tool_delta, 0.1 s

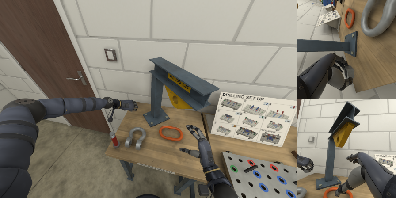R 182 462 249, -47 46 76, 30 -72 62, 96, tips 15 -12 123, 21 106 124, 4 106 125, -13 107 122, -28 104 102. L -133 558 547, 6 76 65, -100 0 9, 35, tips 16 -22 124, 22 -72 126, 5 -72 125, -12 -65 122, -28 -66 110. Base. Camera 646, 0 64 77, 100 0 0

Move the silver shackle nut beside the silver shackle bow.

R500500500500500500500t500500500i500500500r500500500 L554517482508500509485t503463486i499525492m500514495r500500500l500500500 B500500500
